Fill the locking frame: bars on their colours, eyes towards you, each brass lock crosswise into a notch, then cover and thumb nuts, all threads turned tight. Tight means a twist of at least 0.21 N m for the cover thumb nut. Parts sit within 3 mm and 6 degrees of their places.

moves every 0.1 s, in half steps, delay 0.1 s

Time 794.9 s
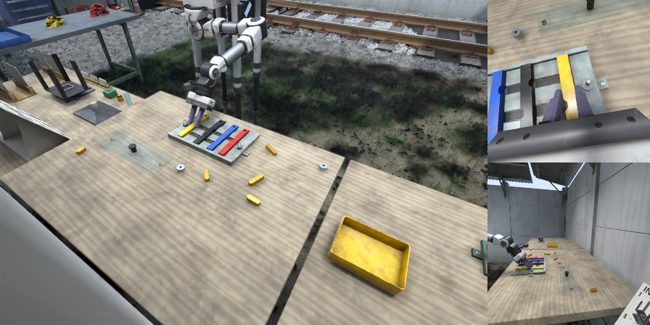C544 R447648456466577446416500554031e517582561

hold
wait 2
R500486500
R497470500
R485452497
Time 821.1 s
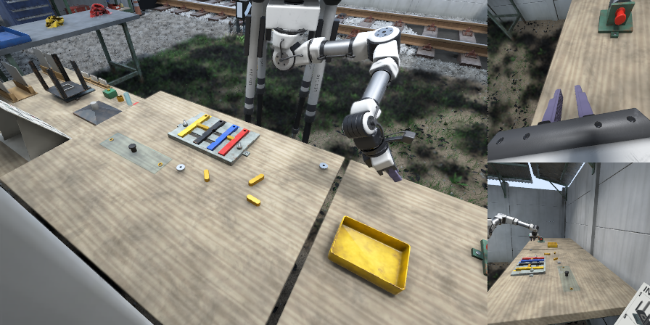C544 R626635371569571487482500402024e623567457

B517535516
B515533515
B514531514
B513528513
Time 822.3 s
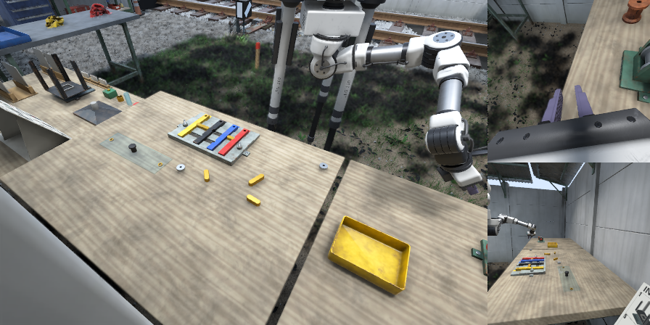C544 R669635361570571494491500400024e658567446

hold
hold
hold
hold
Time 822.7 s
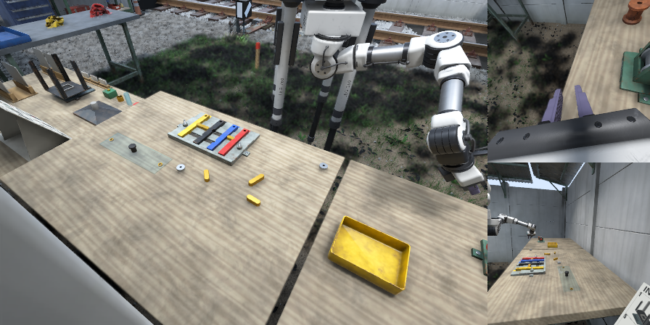C544 R669634361570571494491500400024e658567446

E498500
E486501
E462502
E432503
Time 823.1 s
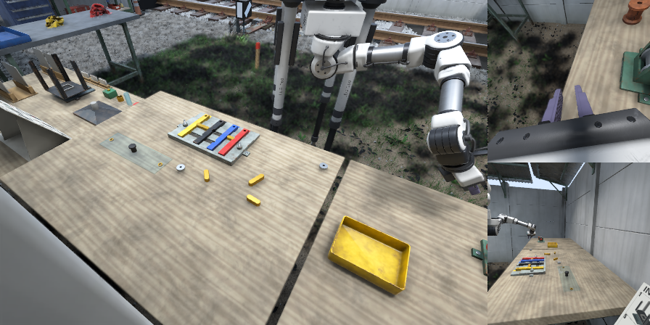C544 R669634361570571494491500400024e658567446

E401504
E373505
E352506
E337506
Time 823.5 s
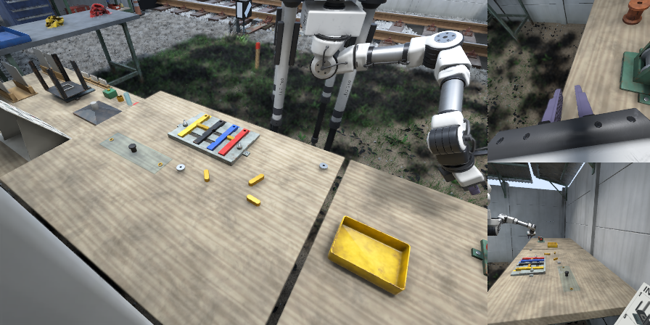C544 R669634361570571494491500400024e658567446

E331506
E332506
E341506
E358506
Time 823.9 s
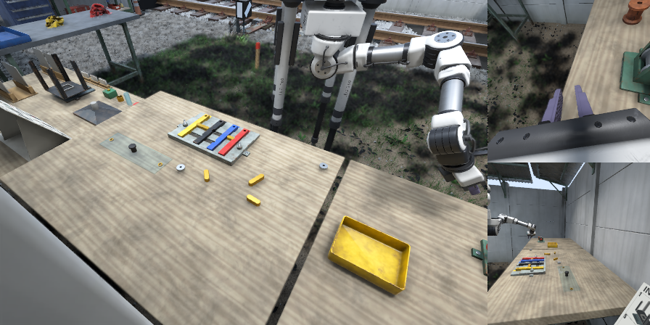C544 R669634361570571494491500400024e658567446

E382505
E412504
E445502
hold
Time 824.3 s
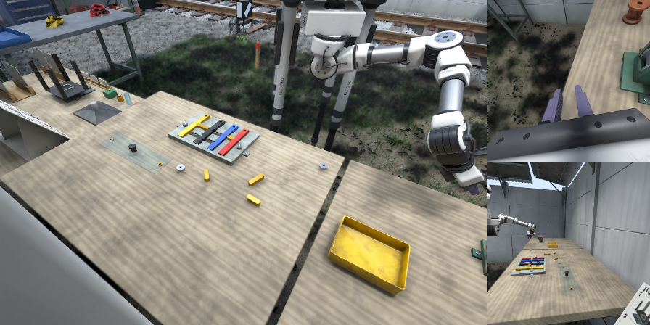C544 R669634361570571494491500400024e658567446

hold
hold
hold
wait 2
R483500502500502500518
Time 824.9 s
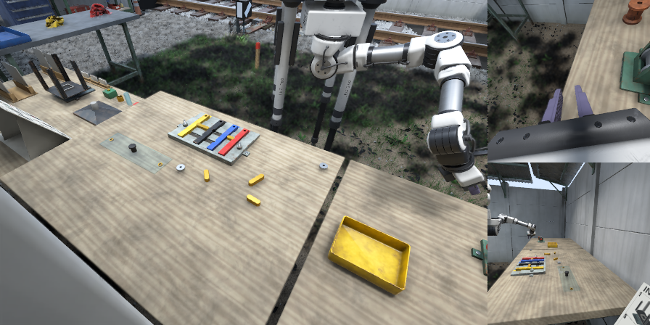C544 R669634361570571494491500400024e658567446

R465500505500506500500
R437500508500510500500
R415500513500512500500
R398500515500516503500
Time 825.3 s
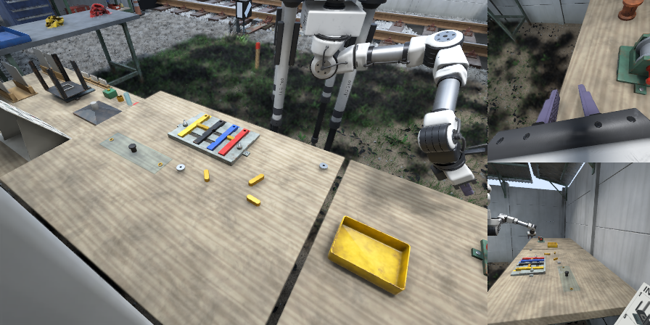C544 R660635363570571490486500401042e657566445

R392500516500518503500
R389502516502518501500
R387502516502518501500
R387502516502520501500
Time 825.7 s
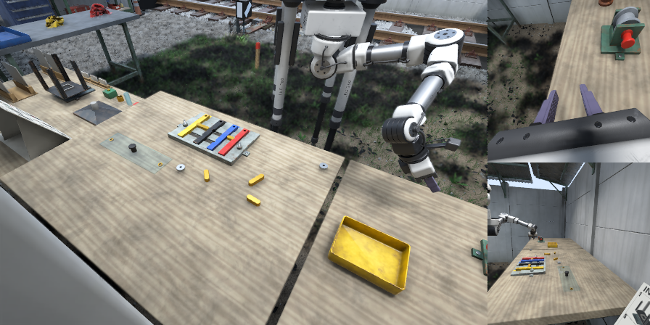C544 R637635366567572481474500404042e654564441

R388502518500520503500
R388500518500522503500
R388500515502522501500
R388502515502522501500
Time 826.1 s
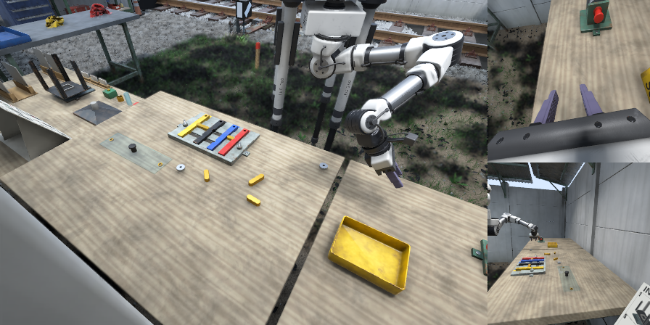C544 R614635370563573471459499409042e647564433

R387502516503522503500
R387500516502522504500
R387500516500524503500
R387502516502524501500
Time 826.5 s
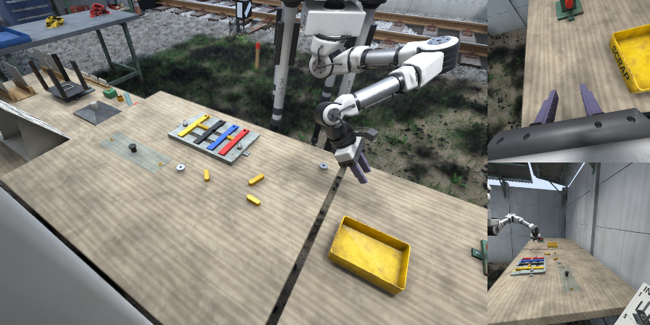C544 R590635373556574463445500417042e637565422

R387502516502524501500
R387502516502524501500
R387500516502524501500
R385500515502524501500
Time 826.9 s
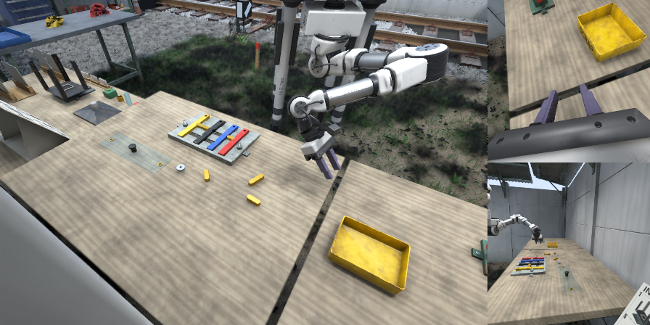C544 R566635377549574454431500427042e622566412

R385500515502524501500
R387502516502524501500
R387502516500524503500
R385502518502524504500
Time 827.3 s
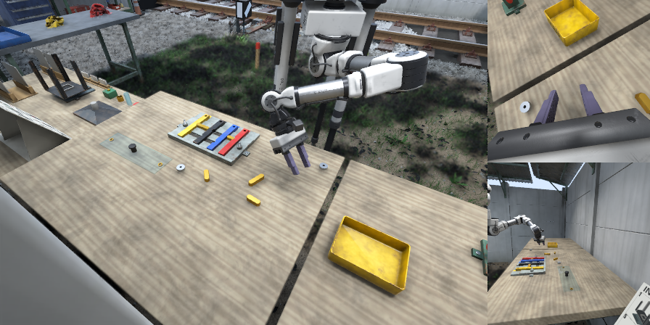C544 R542635380540575447420500440042e604568405

R384500517502524501500
R385500515502522501500
R387500516502522501500
R387500516502522501500
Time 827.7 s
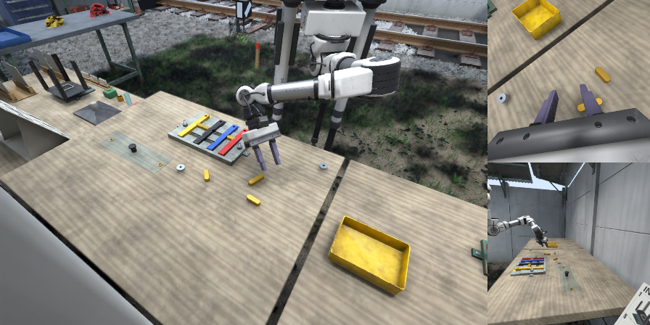C544 R518635384530576443411500454042e585570402

R384500517502522501500
R384502517502522501500
R387502516502520501500
R389502516502520501500
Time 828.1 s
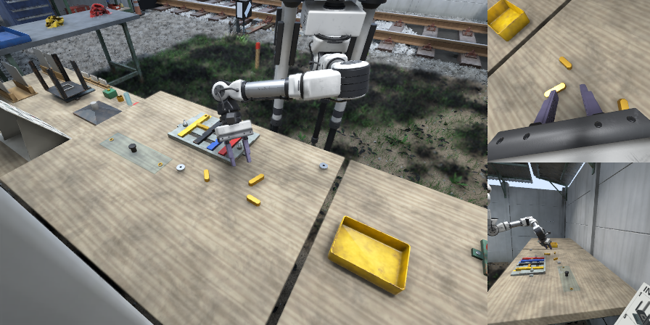C544 R494636387521577440405501468042e566572403

R392506516502518501500
R405514513500516503500
R424522511499512502500
R457526506500510500500
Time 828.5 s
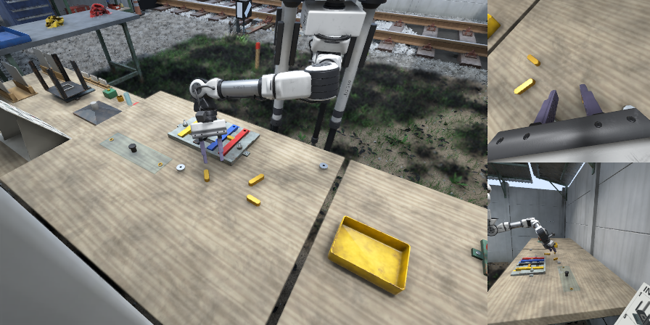C544 R473638390513578438402500480042e551576406

R480526502
R496518499
hold
hold
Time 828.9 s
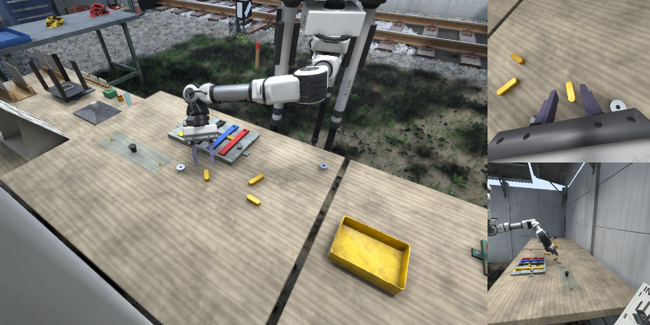C544 R469642391511578438401501483042e549578407

hold
R501506498500500503500
R501516496
R502526491
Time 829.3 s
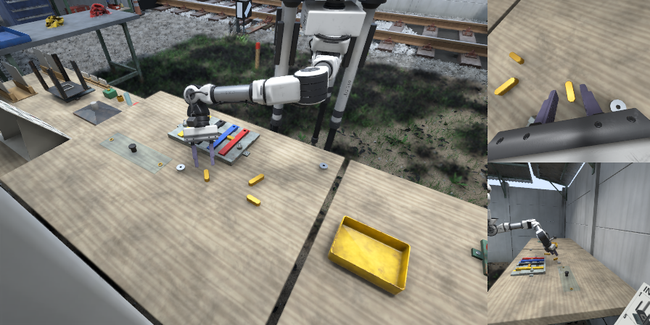C544 R469643391510578438401499483042e549579406

R502534488
R502532488
R502526488
R502516491
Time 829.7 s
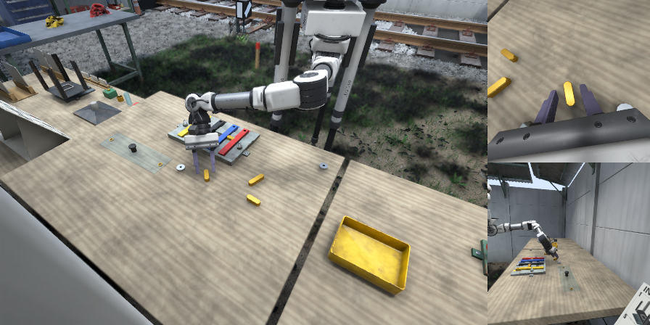C544 R469650388510578438401499483042e549582406

R502512494
hold
hold
R500500500500498503460
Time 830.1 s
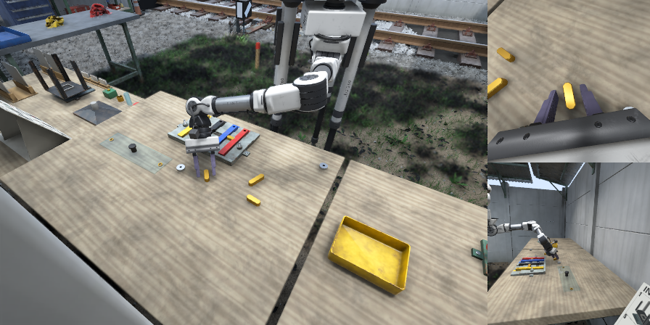C544 R469651387510578438401499483042e549583406

R500500500500498503460
R500500500500500500460
R500500500500500500463
R500500500500500500500
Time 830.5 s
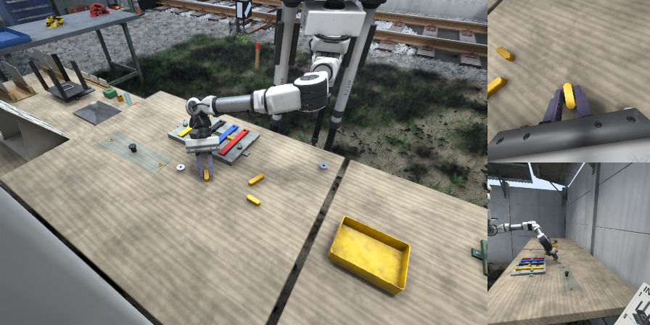C544 R469651387510578438402499482018e550583406

hold
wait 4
R500486500
R500470500500502500500
R501450506500516500500
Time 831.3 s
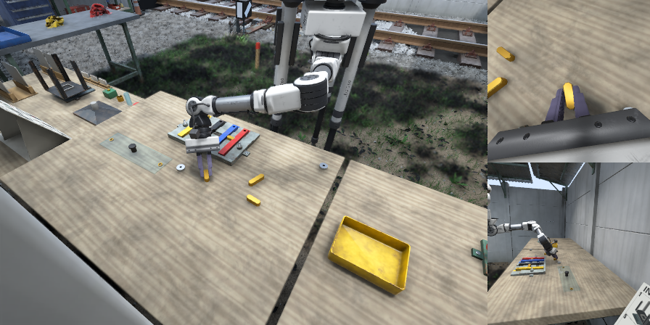C544 R469649387510578438402499482017e550581406

R500440516500534500500
R502442532500550500500
R503456551501562498500
R504472562501568498500
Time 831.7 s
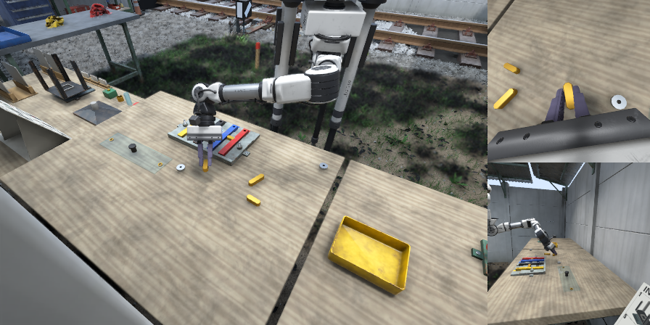C544 R470638392493578438400499510017e561573404

R504482565500568500500
R504490565500568500500
R504494565501568498500
R502498564501568498500e566494494
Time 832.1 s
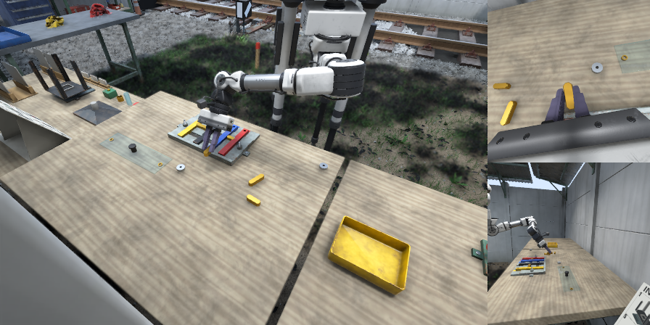C544 R470635406465578448417500556017e575570402

R504500562500568500500e561498498
R504500562502568501500e560502499
R504500562502568501500e554506500
R502500561502568501500e544502502
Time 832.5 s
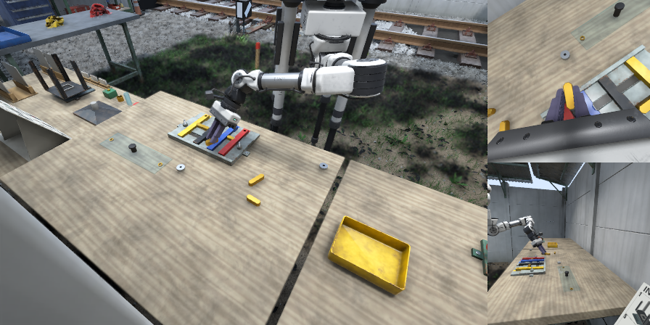C544 R471634419445578471453500588017e587570402

R502500564500568500500e534502502
R502500564501568498500
R504502565500568500500
R503506567500568500500
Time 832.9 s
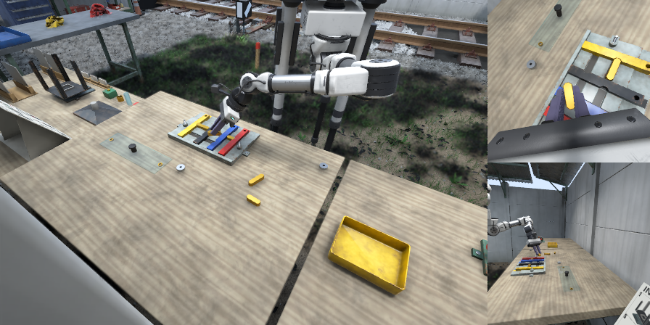C544 R472634432438578500500500600017e592571402

R504512565500566500500
R503520557502558501500
R503528544502548501500
R501528527500532500500
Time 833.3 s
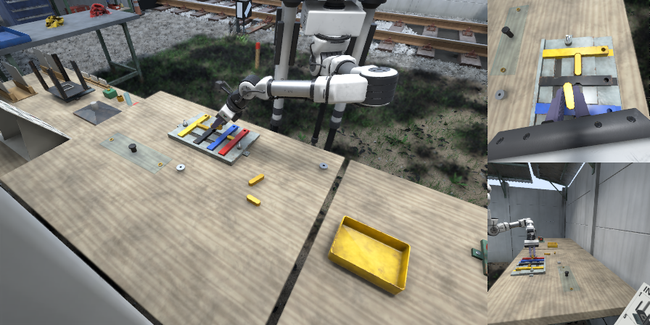C544 R473638445443578527542500591017e591580400

R500524513498520499500
R500514503
hold
hold
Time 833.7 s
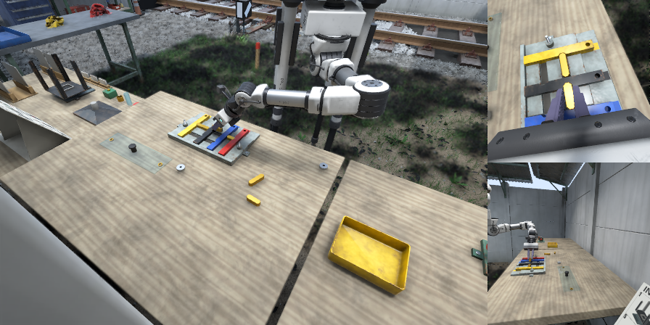C544 R473642447447578534554500584017e589584399

hold
R500502500
R498506499500500503500
R498510499
R498510499
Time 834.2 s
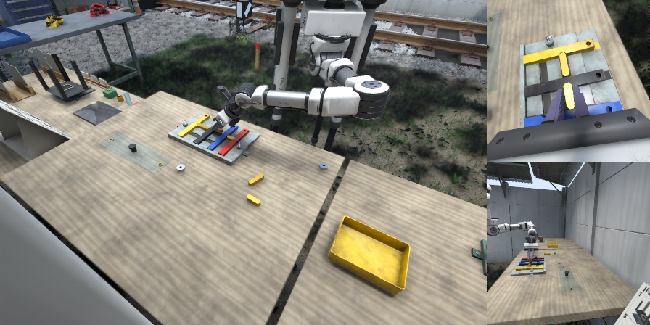C544 R472643447446577534554500584017e589585399

R500510500
R500512500
R500512500
R500512500
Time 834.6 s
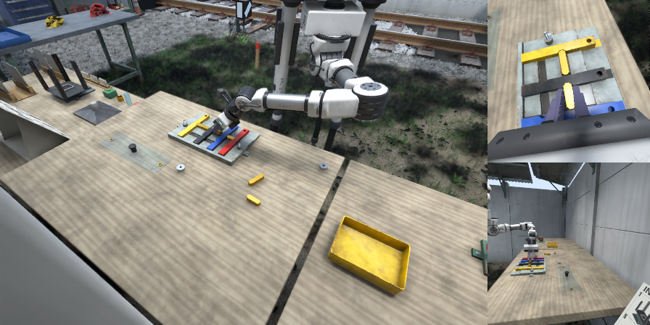C544 R472646447446577533554501584017e589586399

R500510500
R500510500
R501508498
R500506500
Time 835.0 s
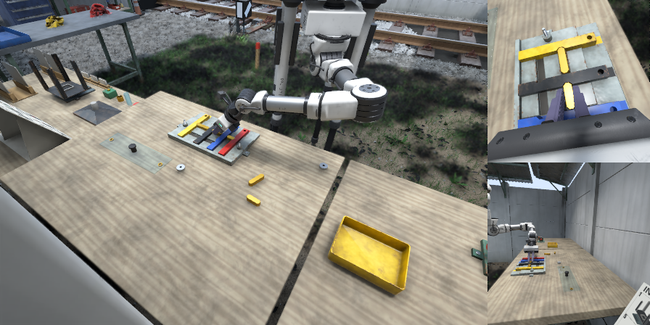C544 R472648447446577534554500584017e589587399

R500504500
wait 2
R500502500499500502510
R500500500499500502507
R500500500500500500500
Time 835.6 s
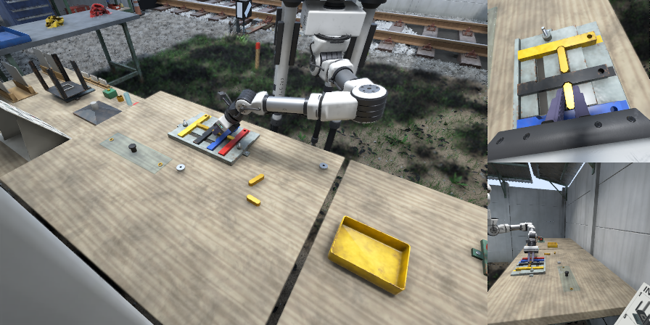C544 R472648447446577533554501584017e589587399

hold
hold
hold
hold
R500486500
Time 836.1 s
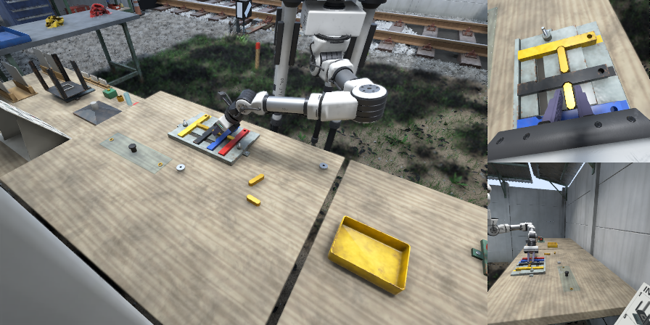C544 R472648447446577533554501584024e589587399

R501470498500498500500
R509454486500490500500
R520446469500482500518
R539456442500468500500
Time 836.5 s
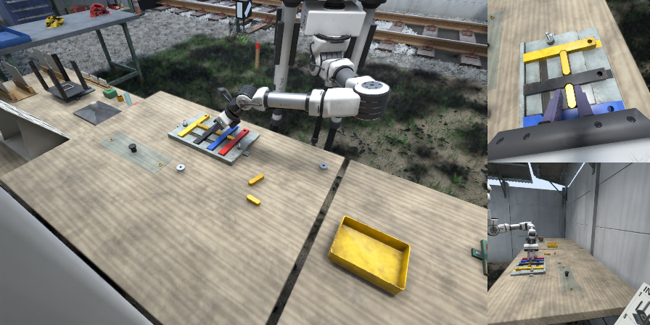C544 R474641445445577531550501587024e593582400

R555472419502456501500
R565488406502448501500
R568494403502444501500
R569500402500440500500
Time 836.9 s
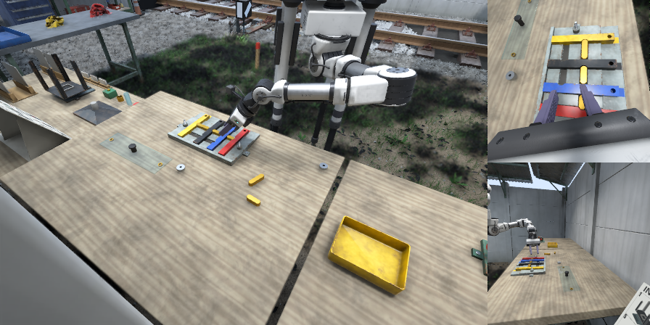C544 R485636428437577512520501598042e612573406

R569500402500438500500
R568500400499440502500
R569500399499440502500
R568504400500442500500
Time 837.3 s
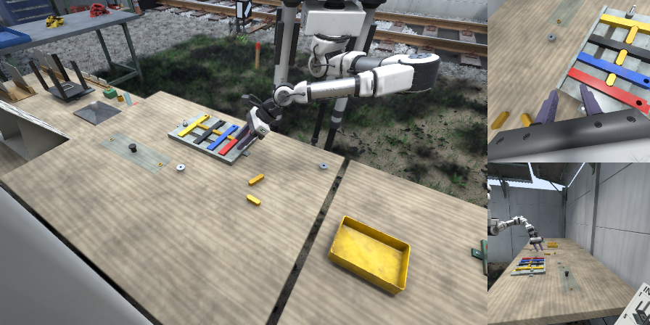C544 R500635407437576484477500597042e626570413

R564506405500446500500
R554516420499456502500
R542524439499468502500
R526528465500480500500
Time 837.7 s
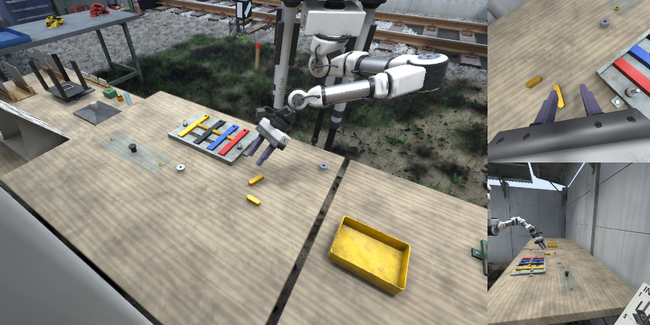C544 R512638389445575464444500583042e633574416

R511526483500488500500
hold
R500506500
hold
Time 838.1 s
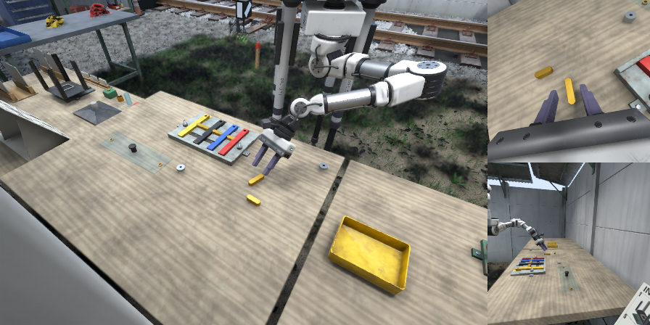C544 R514642386448575460438500579042e633578415

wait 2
R498506499
R495516496
R491526492498500499500
R489532488
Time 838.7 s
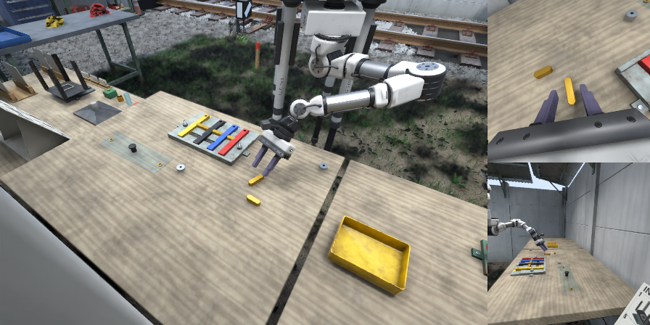C544 R514644385448576460438500579042e632580414

R488532490e487518487
R489526491
R492516494
R495510496
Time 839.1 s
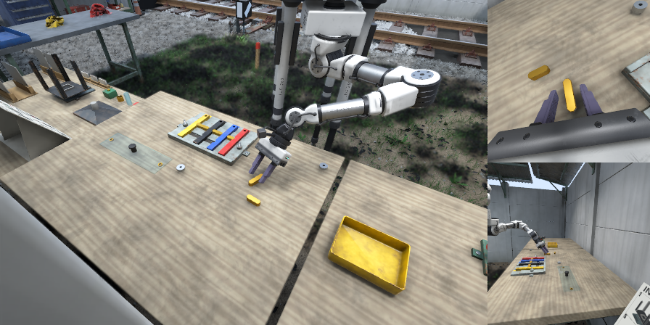C544 R511650383449576459438501579042e629584412

hold
hold
R500500500500500500460
R500500500500500500460
R500500500500500500460
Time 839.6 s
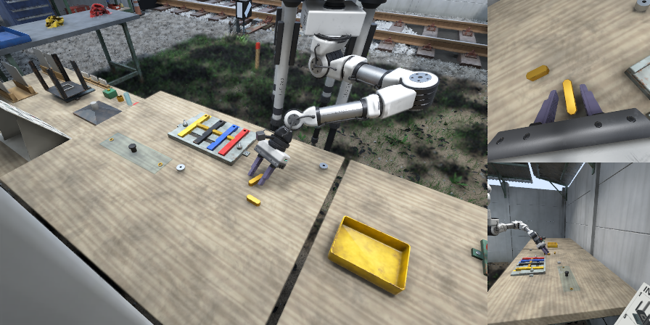C544 R511651383449576459438501579042e629584412

hold
R500500500500500500473
hold
hold
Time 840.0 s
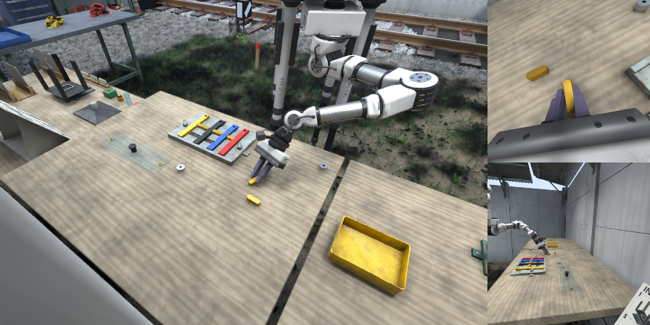C544 R511651383449575459438501579017e629584412

hold
R500486500
R499468502
R490442510500510500500
R480428522500520500500e494436511
R456434544500530500500e480442502
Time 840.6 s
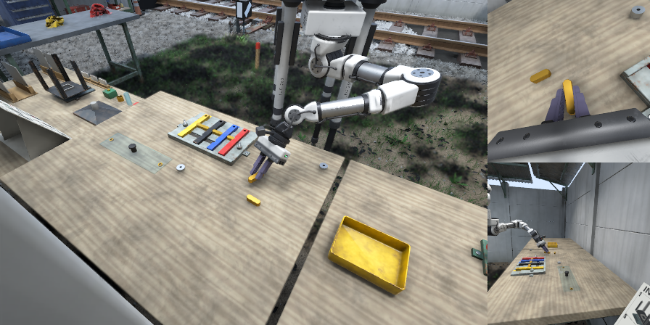C544 R510643384447576461442501581017e629576413

R434454565500536500500e463462488
R424474575502540501500e450482480
R424490575502542501500e449492477
R427496572502542501500
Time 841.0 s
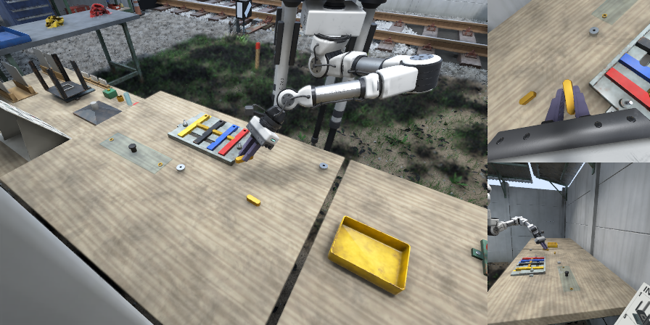C544 R496634398439576477465500594017e619570409

R428498570500540500500
R431498570500540500500
R431498570500540503500
R432498568500540503500
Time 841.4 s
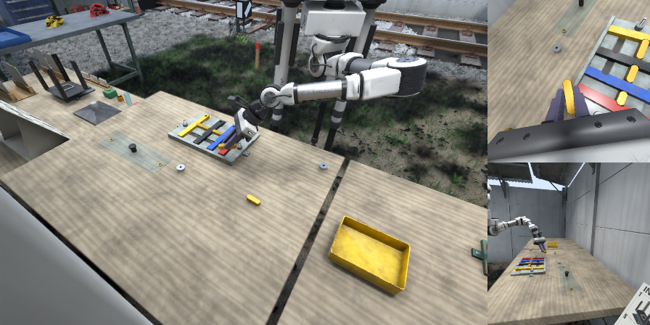C544 R482634412435576496493500600017e606572404

R431500570500542500500
R429500571500542500500
R428500573502540501500
R426502576502540501500
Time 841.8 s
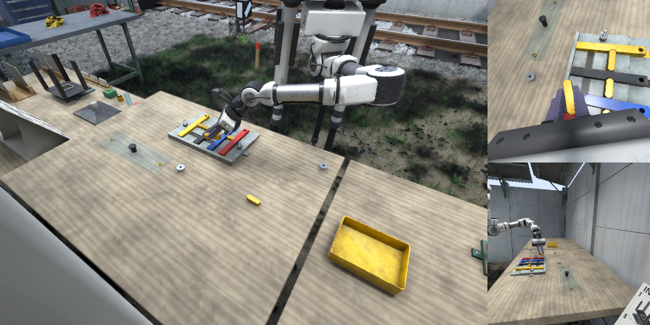C544 R467634427436576515523500597017e590578400

R426506576500538500500
R434518565500534500500
R450528549500526500500
R472532529500518500500
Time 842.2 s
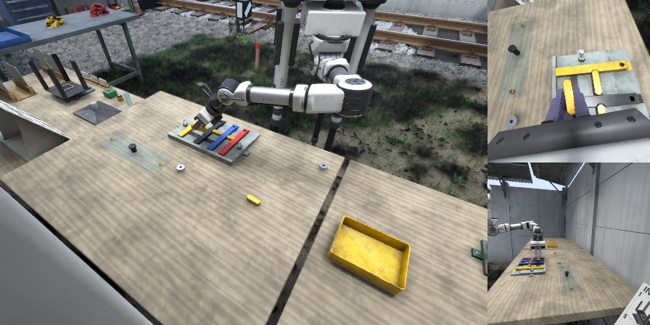C544 R452637442443576531547499588017e572586400

R489528514500510500500
R497516503
hold
hold
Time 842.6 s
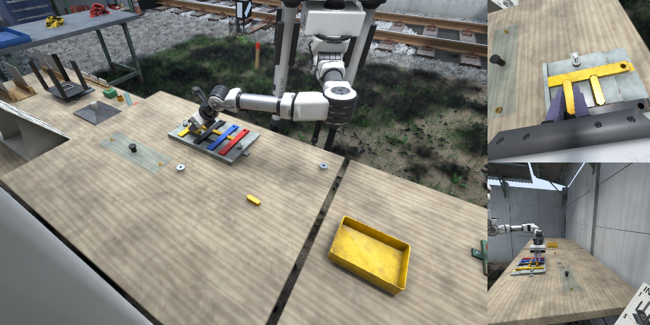C544 R450642444445576535553499585017e569589400

hold
R501502498499500502500
R501506498
R500510500500500503500
R500510500
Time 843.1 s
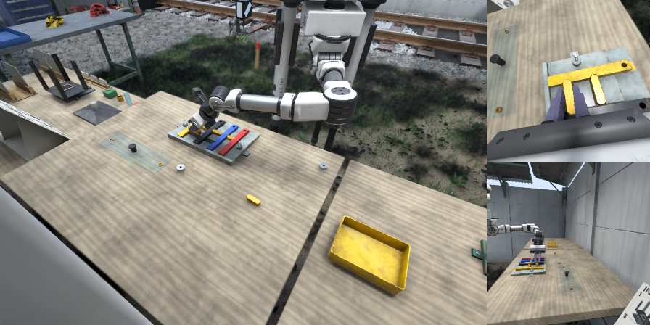C544 R450643444444575535553500585017e570590400

R500510500
R501510498
R500510500
R500510500
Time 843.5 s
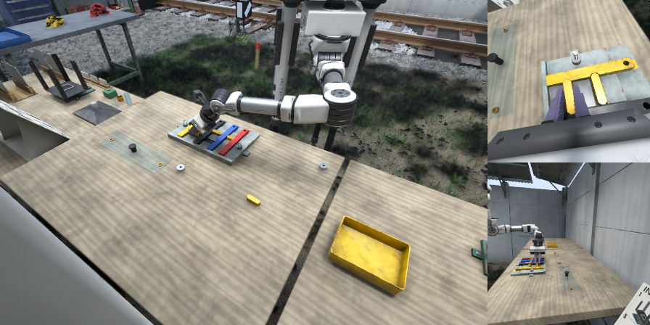C544 R450645444443575535553501585017e570591400

R500510500
R500510500
R500508500
R502508501
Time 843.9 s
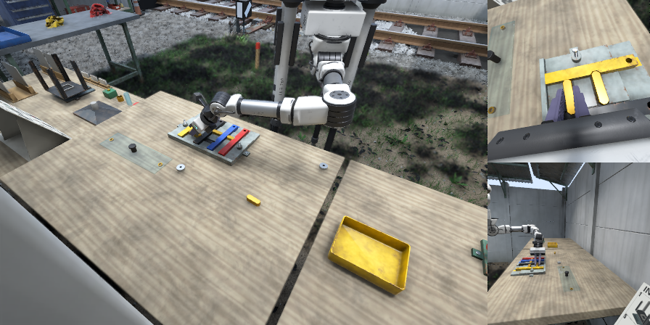C544 R450647444444575535553500585017e570592400

hold
R500504500
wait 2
R500502500500500500510
R500500500500500500507
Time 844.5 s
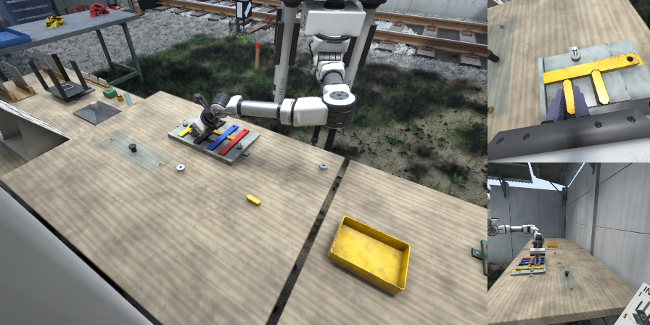C544 R450648444443575535553501585017e570593400

hold
hold
hold
hold
